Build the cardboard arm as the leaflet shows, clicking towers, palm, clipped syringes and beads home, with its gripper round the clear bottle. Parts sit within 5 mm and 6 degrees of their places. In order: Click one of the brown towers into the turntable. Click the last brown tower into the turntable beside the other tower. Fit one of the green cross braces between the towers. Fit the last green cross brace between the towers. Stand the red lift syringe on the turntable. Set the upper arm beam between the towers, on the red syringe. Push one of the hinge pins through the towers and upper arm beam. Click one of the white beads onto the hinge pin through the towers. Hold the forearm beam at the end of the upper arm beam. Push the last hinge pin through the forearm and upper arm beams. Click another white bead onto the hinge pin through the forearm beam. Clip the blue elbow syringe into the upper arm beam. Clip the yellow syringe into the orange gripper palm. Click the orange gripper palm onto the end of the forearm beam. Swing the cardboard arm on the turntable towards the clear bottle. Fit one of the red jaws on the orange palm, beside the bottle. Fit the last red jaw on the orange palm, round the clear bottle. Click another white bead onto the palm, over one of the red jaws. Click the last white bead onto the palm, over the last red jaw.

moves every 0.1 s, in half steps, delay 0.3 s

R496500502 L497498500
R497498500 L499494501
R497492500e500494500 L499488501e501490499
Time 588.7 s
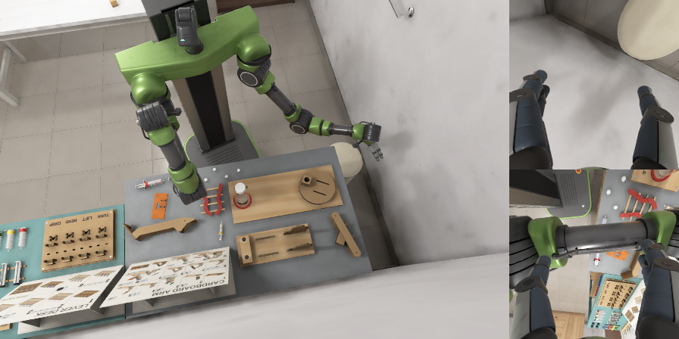C569 R412741383500600500543500410126t500425646i512574647m488574647e433765337 L647852419546588485465533588126t500575645i512426647m488426647e553824445

R497482500e500486500 L499478501e501480499
R497472503e500474500 L499470501e500470500
R497462503e500466500 L497460500e500460500
R496452502e500456500 L497450500e501452499
R497442500e500446500 L497442500e501446499
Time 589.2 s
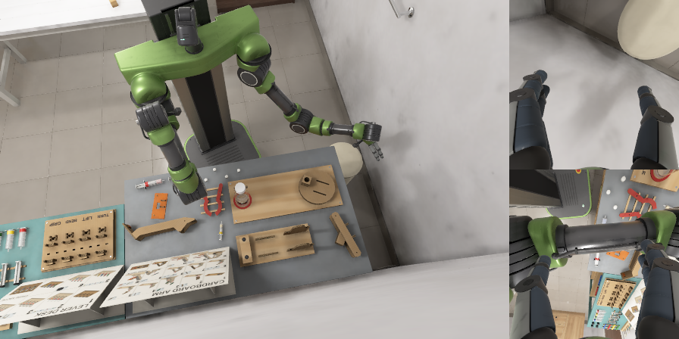C569 R412740383500600500543500410126t500425646i512574647m488574647e433762337 L647850419545588485465533588126t500575645i512426647m488426647e553821445

R497434500e500438500 L499432501e503442497
R496436502e500440500 L499434501e503442497
R496442502e500446500 L499438501e501444499
R496448502e500450500 L497444500e501446499
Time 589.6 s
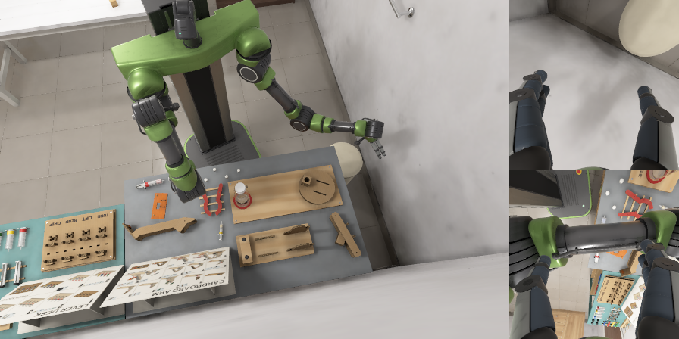C569 R412731383500600500543500410126t500425646i512574647m488574647e433753337 L647842419545588485465533588126t500575645i512426647m488426647e553813445

R497448500e500452500 L497446500e501446499
R497446500e500450500 L497444500e501446499
R497448503e500452500 L497446500e501446499
R497448503e500450500 L499444501e501446499
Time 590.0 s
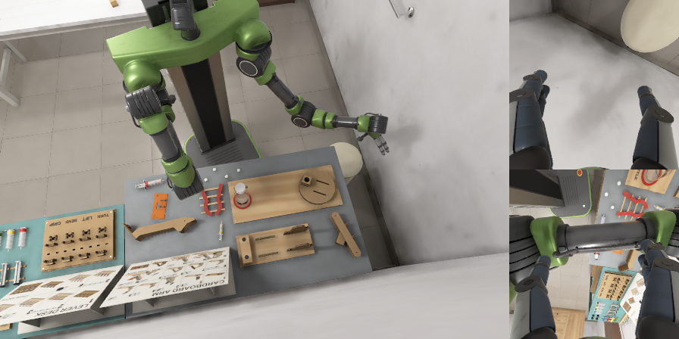C569 R412721383500600500543500410126t500425646i512574647m488574647e433743337 L648832419546588485465533588126t500575645i512426647m488426647e553804445

R497448503e500452500 L499446501e501448499
R496450502e500454500 L499448501e501448499
R496450502e500454500 L496448502e499450499
R497452500e500454500 L497448500e499448499
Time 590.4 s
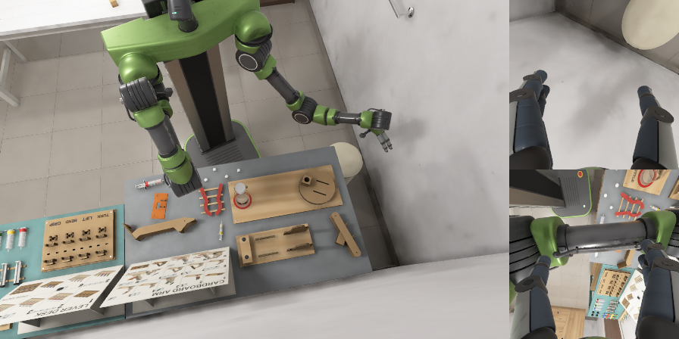C569 R412712383500600500543500410126t500425646i512574647m488574647e433734337 L648822419546588485465533588126t500575645i512426647m488426647e553795445

R497448500e500452500 L497446500e501448499
R496452502e500456500 L497450500e501448499
R496448502e500452500 L497446500e501448499
R496450502e500454500 L499448501e500448500
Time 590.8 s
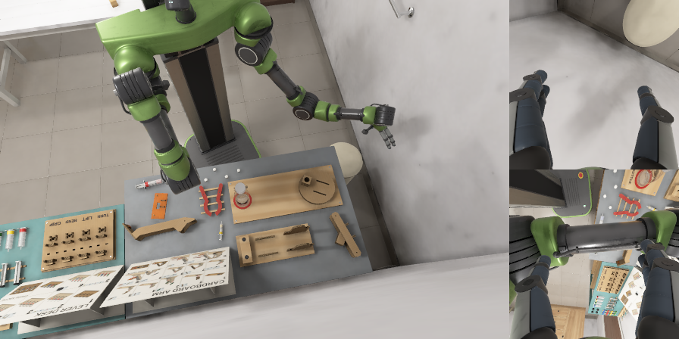C569 R412703383500600500543500410126t500425646i512574647m488574647e433726337 L647814419546588485465533588126t500575645i512426647m488426647e553786445

R496446502e500450500 L499444501e501448499
R496450502e500454500 L497448503e501448499
R496448502e500452500 L496446502e501448499
R497452500e500456500 L496450502e499448499
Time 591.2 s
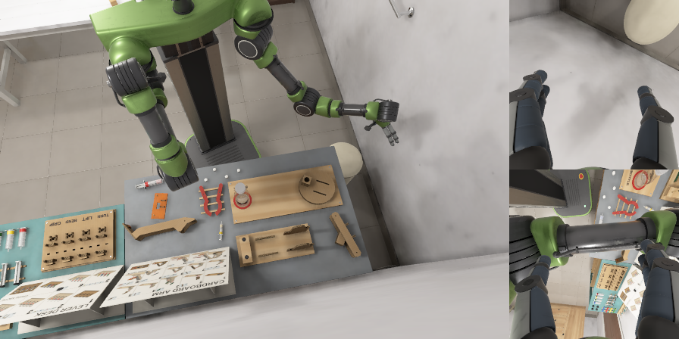C569 R412696383500600500543500410126t500425646i512574647m488574647e433719337 L648806419545588485465533588126t500575645i512426647m488426647e553780445

R497450500e500454500 L497446500e501446499
R496448502e500452500 L497444500e501446499
R496448502e500452500 L497446500e501446499
R496448502e500452500 L499446501e501446499
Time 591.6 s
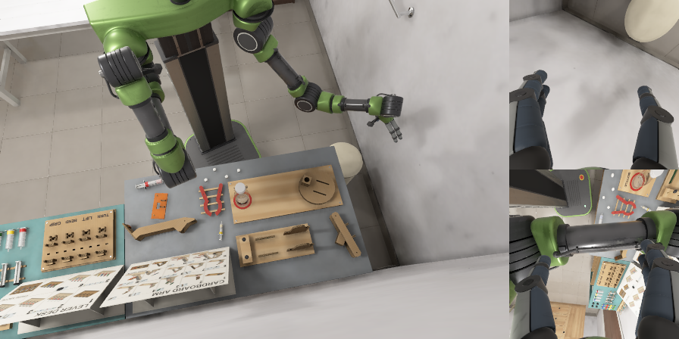C569 R412686383500600500543500410126t500425646i512574647m488574647e433708337 L647797419545588485465533588126t500575645i512426647m488426647e553769445

R496448502e501452501 L499446501e501446499
R497448503e501452501 L499446501e501446499
R497452503e501456501 L497448500e499448499
R496458502e499462501 L496456502e499450499
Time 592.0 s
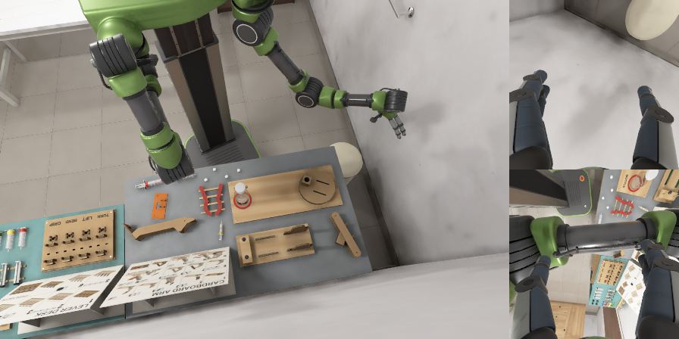C569 R412677383500600500543500410126t500425646i512574647m488574647e433699337 L648788419545588485465533588126t500575645i512426647m488426647e553760445

R496466502e499472501 L496464502e497456500
R496476502 L497474500e499468499
R497486500
hold
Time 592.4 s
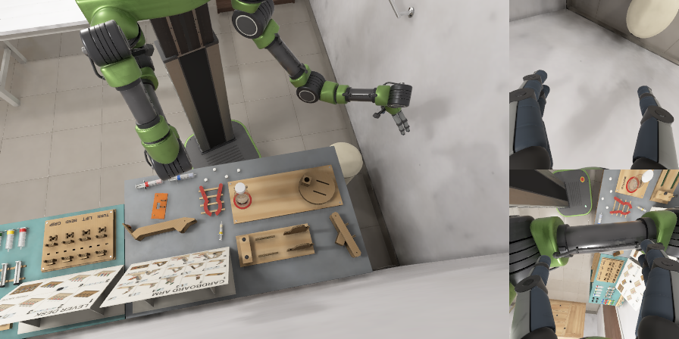C569 R413670383500600500543500410126t500425646i512574647m488574647e433693337 L648781419546588485465533588126t500575645i512426647m488426647e553753445

L499494501
R496498502
hold
hold
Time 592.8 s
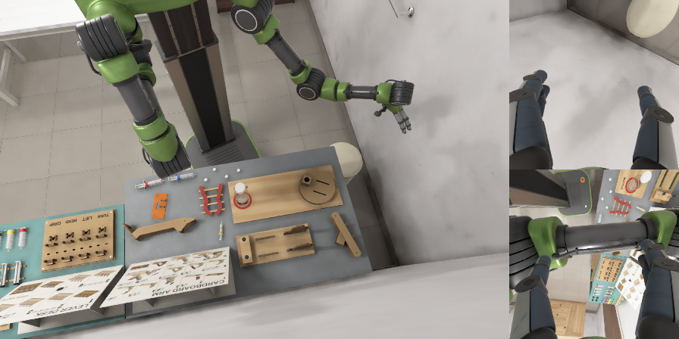C569 R413667383500600500543500410126t500425646i512574647m488574647e433691338 L648778419545588485465533588126t500575645i512426647m488426647e553750445

hold
R515498489522504493500t500507500i500493500m500493500
R537498477547508486500t500512500i500488500m500488500
R551502465564514480500t500511500i500489500m500489500
R555508458568518475500t500511499i500490499m500490499
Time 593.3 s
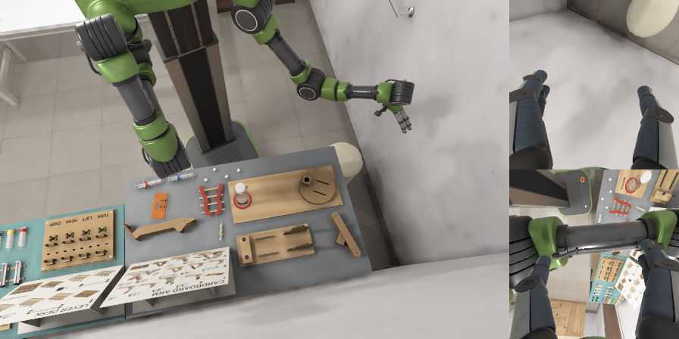C569 R413667383501600503543502410126t500427646i512572647m488572647e432692337 L648778419545588485465533588126t500575645i512426647m488426647e553750445

R555514458567524474500t500511500i500489500m500489500
R555518461562526473500t500511500i500489500m500489500
R556520462560530473500t500512500i500488500m500488500
R556524459558532475500t500511500i500489500m500489500
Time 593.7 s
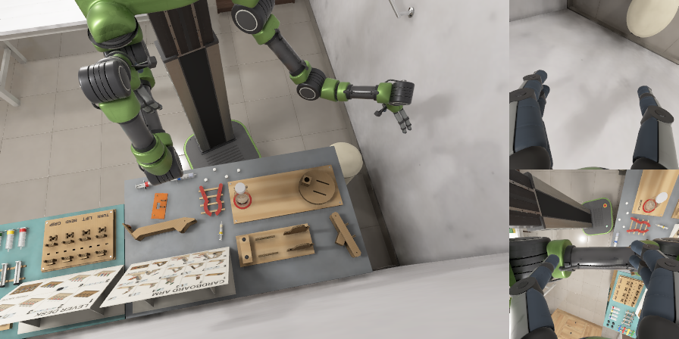C569 R423668377514591540536533413098t500442646i512557647m488557647e422709337 L648778419545588485465533588126t500575645i512426647m488426647e553750445

R560528455558536475500t500511500i500489500m500489500
R563534452558540475500t500511500i500488500m500488500
R564536450557542473500t500512500i500488500m500488500
R566538452555542475500t500512500i500488500m500488500
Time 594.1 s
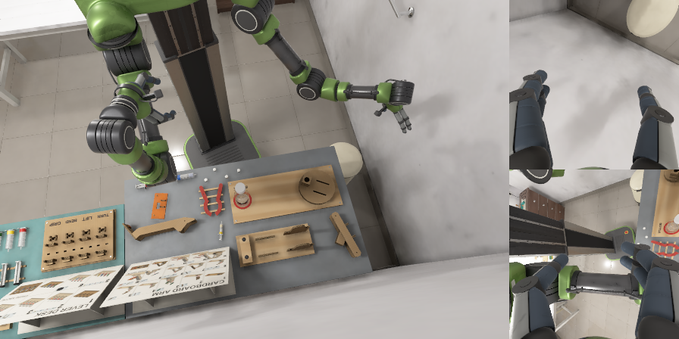C569 R434671371535568564528558423071t500456646i512543647m488543647e414727343 L648778419545588485465533588126t500575645i512426647m488426647e553750445

R568542451554544476500t500512500i500488500m500488500
R573546450553544478500t500513500i500488500m500488500
R577550448554544479500t500503499i500498499m500498499
R580554448554544479500t500510497i500492498m500492498
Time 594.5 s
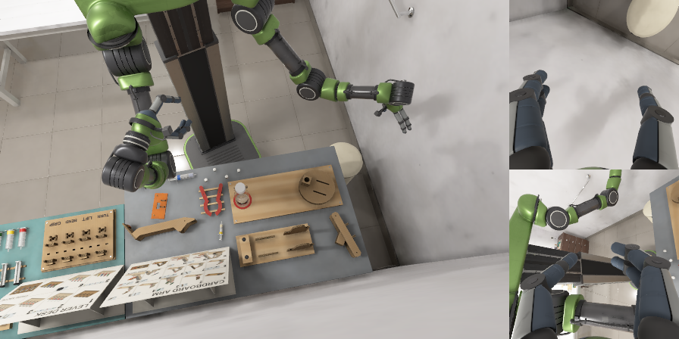C569 R446677362560538571521578440042t500470646i512529647m488529647e408744355 L648778419546588485465533588126t500575645i512426647m488426647e553750445

R584560449556546480500t500504500i500496500m500496500
R588566448556548480500
R594572450556548483500t500499501i500500501m500500501
R597576450556546486500t500511496i500491497m500491497
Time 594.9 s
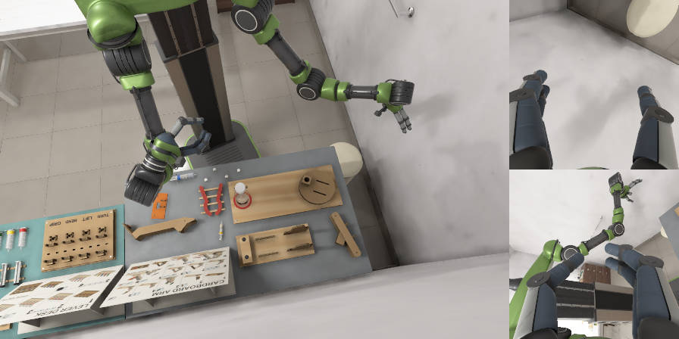C569 R461685353580508560519591463024t500480644i512521646m488521646e406759372 L648778419545588485465533588126t500575645i512426647m488426647e553750445

R600580450556546489500t500501500i500498500m500498500
R601584451555546493500t500506499i500495499m500495499
R602588450554548497500t500495502i500502501m500502501
R601590448554548503500
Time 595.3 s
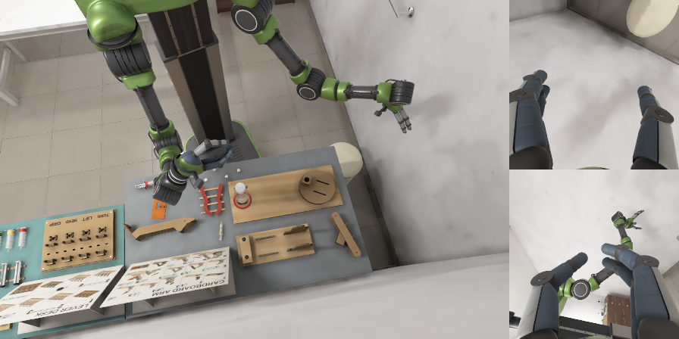C569 R478697344592484535521597490013t500486643i512516645m488516645e405769391 L648778419545588485465533588126t500575645i512426647m488426647e553750445

R598592446553550510500
R595592443552550515500
R591592442551550522500
R585590442550548529500
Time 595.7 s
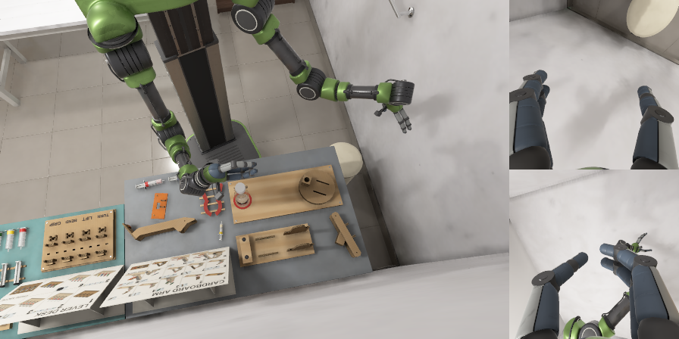C569 R496712334598479502521597515019t500481645i512517646m488517646e405773405 L648778419545588485465533588126t500575645i512426647m488426647e553750445

R574586445548544533500
R564578447546542536500
R556572451546538539500
R550566454547536540500
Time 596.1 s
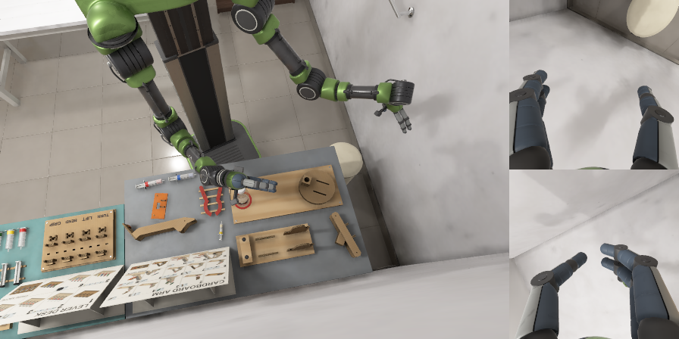C569 R511729322596498471514592537020t500481645i512517646m488517646e407773408 L648778419545588485465533588126t500575645i512426647m488426647e553750445

R543564458549534544500
R538560464550530546500
R531554469552526547500
R528550472553524546500
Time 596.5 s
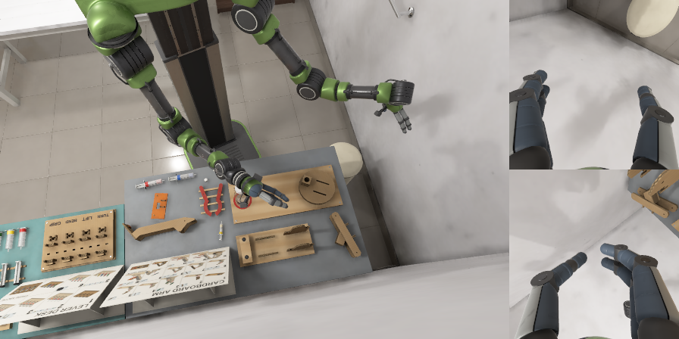C569 R520742313584529454504581559020t500481645i512517646m488517646e414771404 L648778419546588485465533588126t500575645i512426647m488426647e553750445

R526546475555520547500
R526542475556516548500
R527538476559510548500
R527534476559506548500
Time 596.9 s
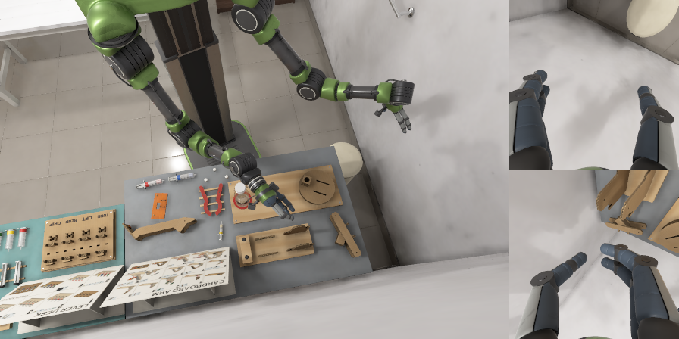C569 R525753308565563458495559581020t500481645i512517646m488517646e427765395 L648778419546588485465533588126t500575645i512426647m488426647e553750445

R524530476560500547500
R520526475560496544500
R513522477558494537500
R506524481551492530500
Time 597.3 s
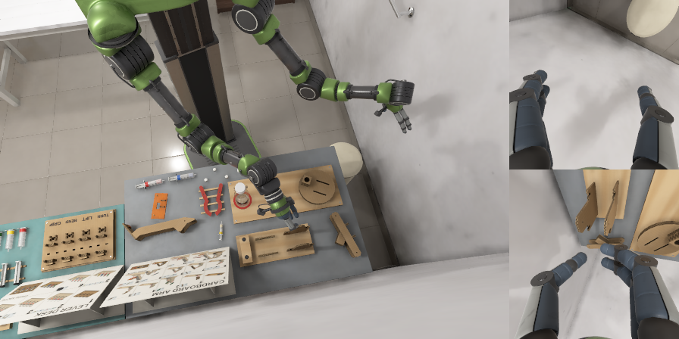C569 R530761304542589482487526596020t500481645i512517646m488517646e443750382 L648778419546588485465533588126t500575645i512426647m488426647e553750445

R505538494536494519500
R507554504
R509558511
R509552511
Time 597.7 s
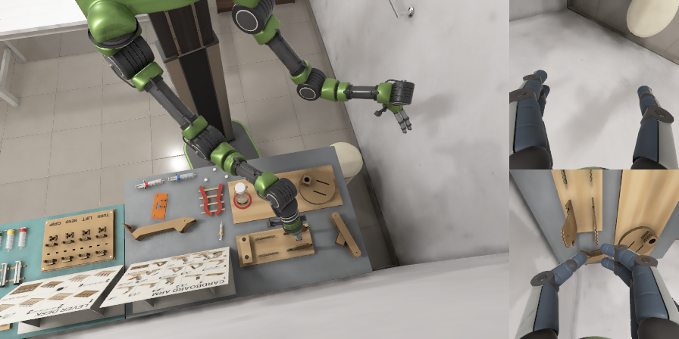C569 R533766301523596512481492598020t500481645i512517646m488517646e453730369 L648778419546588485465533588126t500575645i512426647m488426647e553750445

R505534507
hold
hold
hold
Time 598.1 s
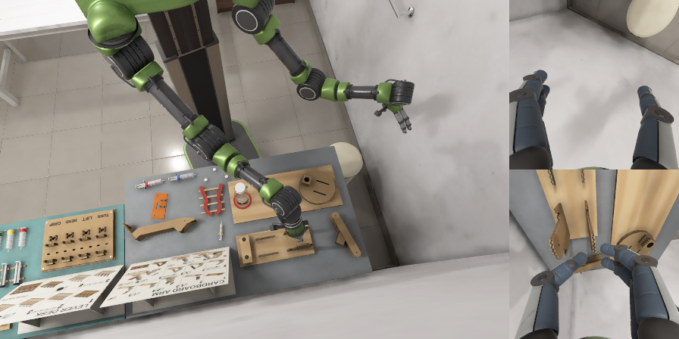C569 R534775302522596515481489597020t500481645i512517646m488517646e454729369 L648778419545588485465533588126t500575645i512426647m488426647e553750445

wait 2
R497498503
hold
R496496504
R493496505
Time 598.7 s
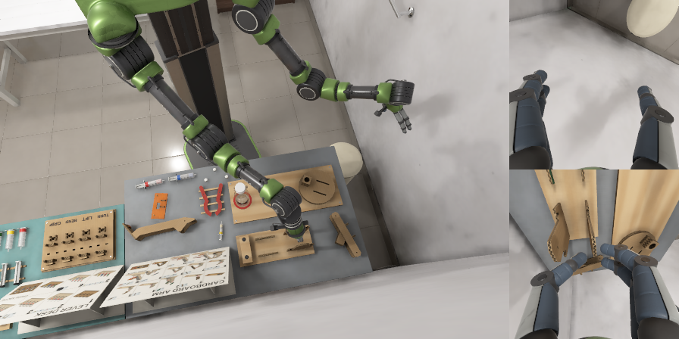C569 R535776302522596515481489598020t500481645i512517646m488517646e454730369 L648778419545588485465533588126t500575645i512426647m488426647e553750445

hold
hold
hold
hold
hold
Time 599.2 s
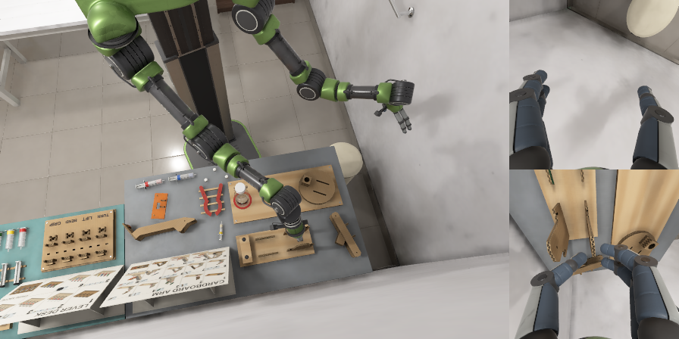C569 R534776303522596515481489598020t500481645i512517646m488517646e454730369 L648778419545588485465533588126t500575645i512426647m488426647e553750445

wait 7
R503520503
R507540504
R509546505
R506536505
R502520504
R500508503
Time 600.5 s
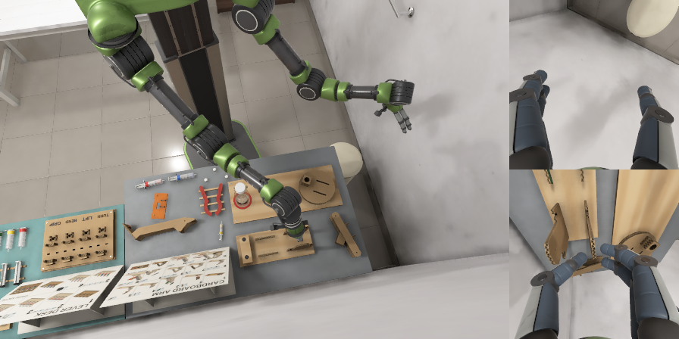C569 R535780303522596515481489597020t500481645i512517646m488517646e455730369 L648778419545588485465533588126t500575645i512426647m488426647e553750445

hold
hold
hold
hold
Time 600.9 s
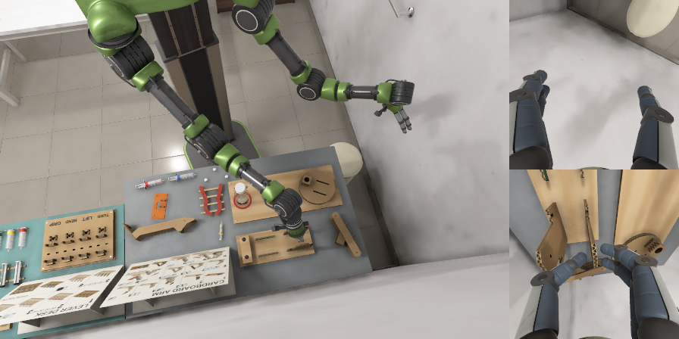C569 R536784303522596515481489598020t500481645i512517646m488517646e455729370 L648778419545588485465533588126t500575645i512426647m488426647e553750445

hold
Rt500505500i500496500m500496500
hold
Rt500505500
Rt500505500i500496500m500496500
Rt500505500i500496500m500496500
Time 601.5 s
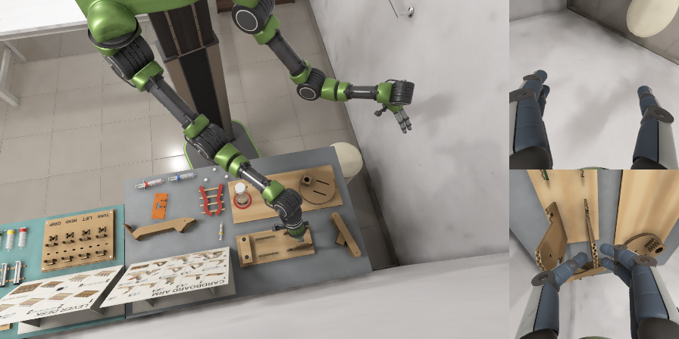C569 R536784303522596515481489598014t500484645i512515646m488515646e455729370 L648778419545588485465533588126t500575645i512426647m488426647e553750445

Rt500505500i500496500m500496500
Rt500505500i500496500m500496500
Rt500500499i500499500m500496500
Rt500511495i500492497m500492497
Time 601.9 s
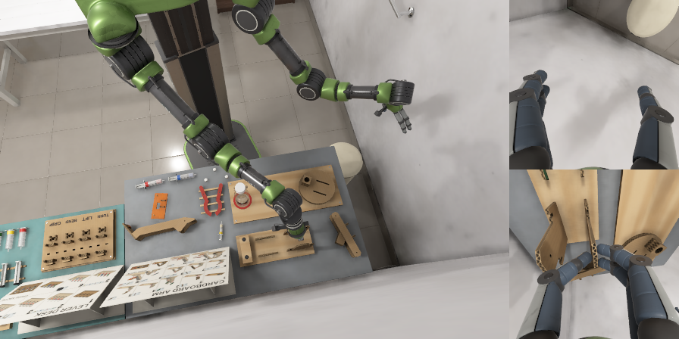C569 R536784303522596515481489598005t500489646i512511646m488511646e455729370 L648778419545588485465533588126t500575645i512426647m488426647e553750445

Rt500521488i500484492m500484492
Rt500529481i500477488m500478488
Rt500528482
Rt500527483m500478488
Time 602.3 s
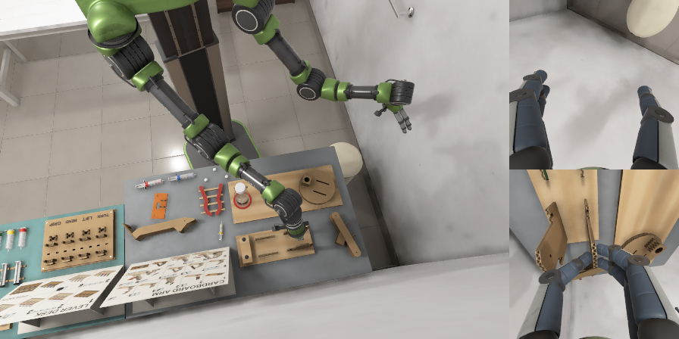C569 R536784303522596515481489598000t500492644i512509646m488509646e455729370 L648778419545588485465533588126t500575645i512426647m488426647e553750445

Rt500526484i500477488
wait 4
R496496502
hold
hold
hold
R496476502
R499456507499500499500
R510446536497502497500
R525452571497504497500
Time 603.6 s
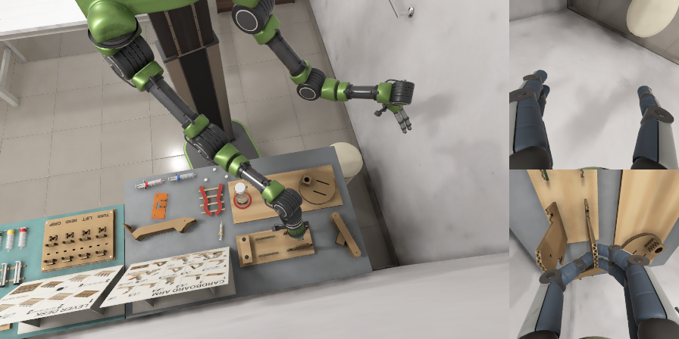C569 R536783303522596515481489598000t500493644i512509646m488509646e455729369 L648778419545588485465533588126t500575645i512426647m488426647e553750445

R539460606498508496500
R548462625498510496500
R553466635497510497500
R555466636496508496500t500525485m500477487
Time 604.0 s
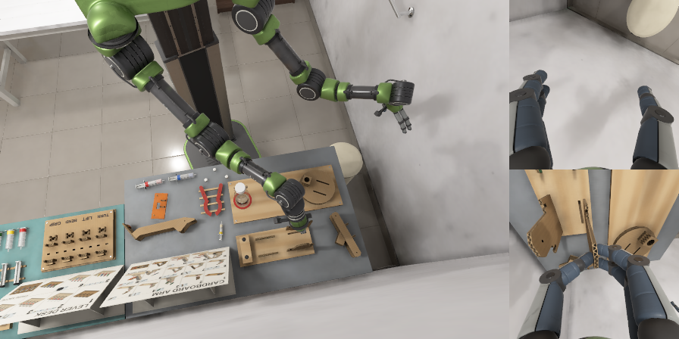C569 R540775313524596513483491598000t500493644i512509646m488509646e456734375 L648778419545588485465533588126t500575645i512426647m488426647e553750445

R555466636496508496500
R550468629497508494500
R534476593
R517486550499504499500
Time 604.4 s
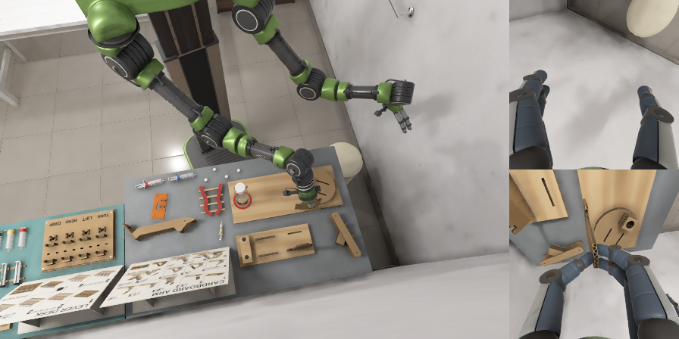C569 R550769335527596509488494599000t500493644i512509646m488509646e459739388 L648778419545588485465533588126t500575645i512426647m488426647e553750445

R504496517500502500500
hold
hold
hold
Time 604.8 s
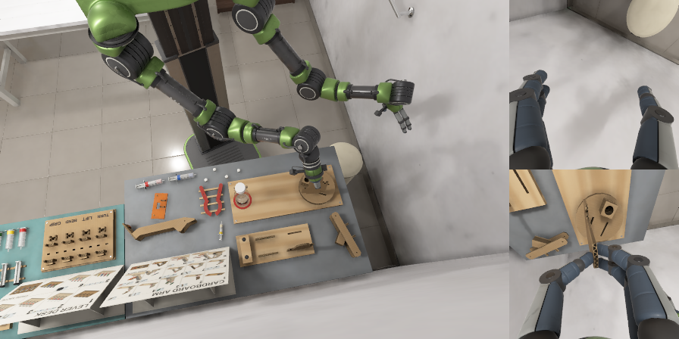C569 R554766347528596507491495599000t500493644i512509646m488509646e461740393 L648778419545588485465533588126t500575645i512426647m488426647e553750445

B501503498
B503511490
R499498501 B507522480
B510533471
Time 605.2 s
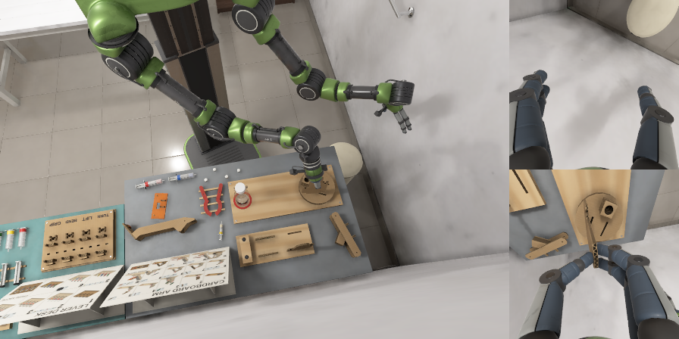C569 R554767347529596507491495599000t500493644i512509646m488509646e462740393 L648778419546588485465533588126t500575645i512426647m488426647e553750445

B513541464
B515547459
B516549457
Rt500525486i500476487m500477487 B516549457
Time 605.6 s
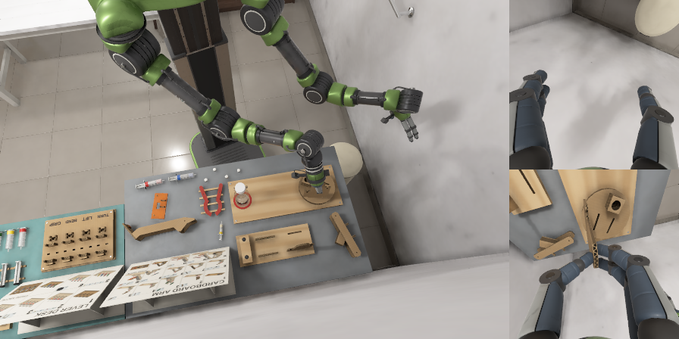C569 R558766339529596505499495600000t500493644i512509646m488509646e470740393 L657777403544588481473533590126t500575645i512426647m488426647e565750437

B515545459
B513539465
B510530473
B506520482
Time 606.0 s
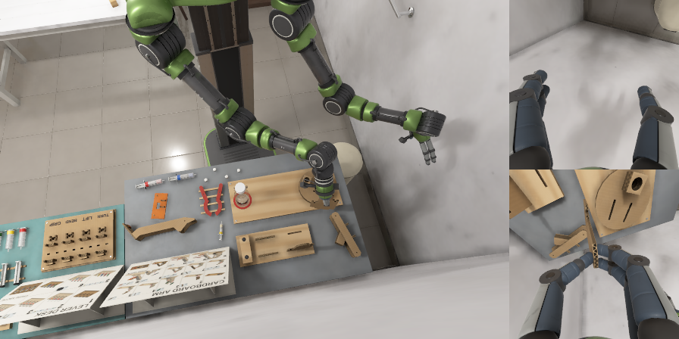C569 R564767327529596501512495599000t500492644i512509646m488509646e482740392 L670778377541588475484533593126t500575645i512426647m488426647e582750422

B502509492
hold
hold
hold
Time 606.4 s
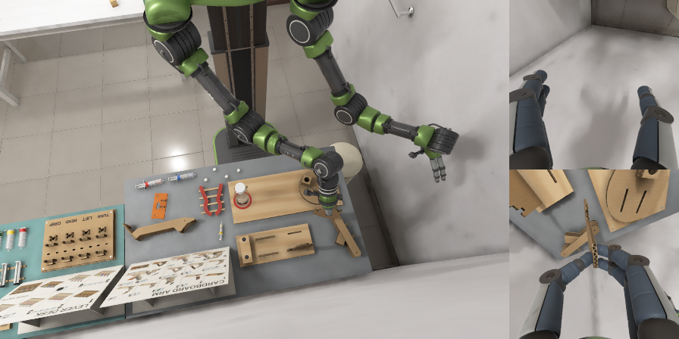C569 R565767320529596500518495598000t500492644i512509646m488509646e487740391 L674778364539588473490533594126t500575645i512426647m488426647e589750415

hold
hold
hold
hold
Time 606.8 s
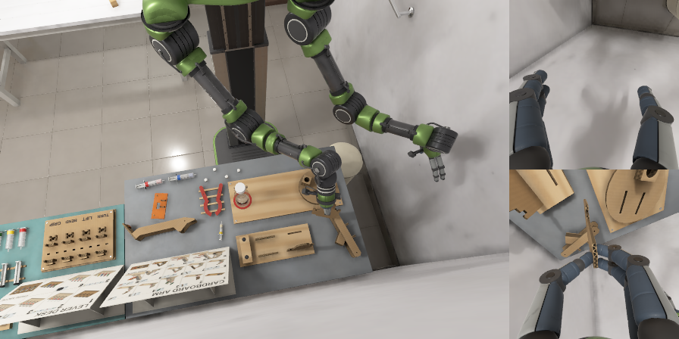C569 R564766321530596499518495598000t500492644i512509646m488509646e487740391 L673777365540588473490533594126t500575645i512426647m488426647e589750416

hold
hold
hold
hold
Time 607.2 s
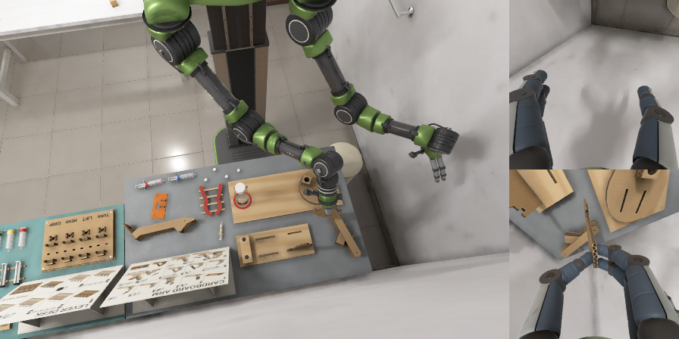C569 R565767321529596499518495598000t500492644i512509646m488509646e488740391 L674778365540588473490533594126t500575645i512426647m488426647e589750416

hold
R499508540501506501500
R502516578506512503500
R504524606507516504500
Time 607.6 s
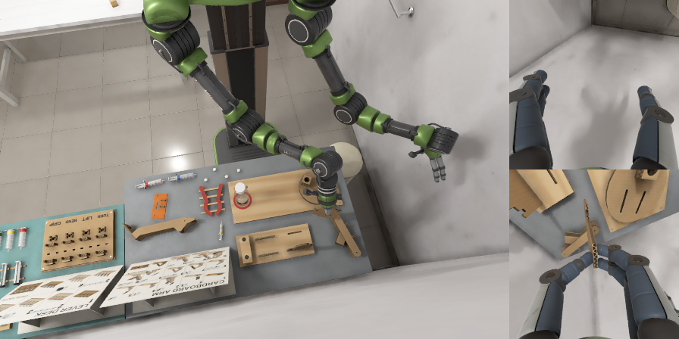C569 R565767321529596499518495598000t500492644i512509646m488509646e488740391 L674778365540588473490533594126t500575645i512426647m488426647e589750415

R505522610509516505500
R504522603509516505500
R503520589507514504500
R501514558506510503500
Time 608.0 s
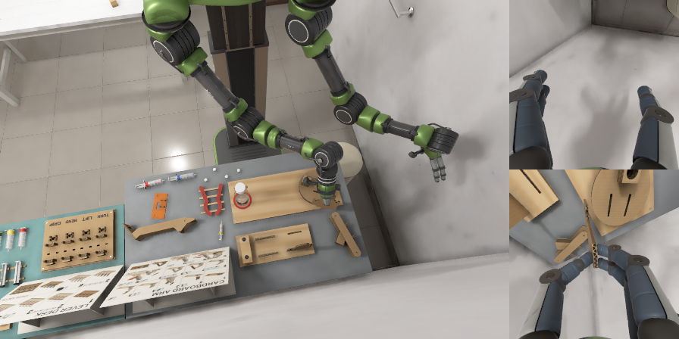C569 R565770335528596500526492596000t500492644i512509646m488509646e487745398 L674778365540588473490533594126t500575645i512426647m488426647e589750416

hold
hold
R497498503
hold
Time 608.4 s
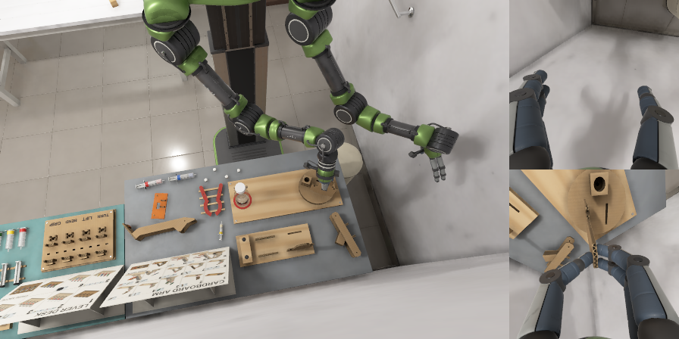C569 R566773347526597502532490594000t500492644i512509646m488509646e487748403 L674778365540588473490533594126t500575645i512426647m488426647e589750415

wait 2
R500510506t500524486m500476486
R502520507
R502520507
hold
